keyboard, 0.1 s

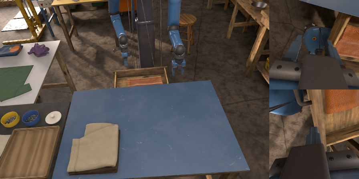R -165 1082 1382, 1 97 -23, 3 -23 -97, 0. L 254 1063 1199, 1 100 -1, -100 1 -8, 60. Base. Camera 1911, -6 71 70, 100 8 0

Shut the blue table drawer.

R> f10 w3 k1
